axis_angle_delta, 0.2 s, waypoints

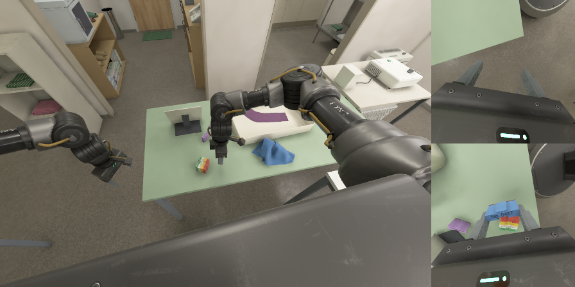R 471 -126 896, 0 0 -100, -98 18 0, 61. L 468 295 920, 0 0 -100, -84 54 0, 84. Base. Head -14 56. Camera 119 -18 1544, 54 -14 -83, -24 -97 0

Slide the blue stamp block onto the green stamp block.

right position: 1.9 6.0 0.4; rotation: 0.00 0.00 -1.00 10.5; gripper: 5.1
left position: 0.0 0.0 0.0; rotation: 0.45 -0.66 -0.60 0.4
base: 0.0 0.0 0.0
head: 0.1 -0.1
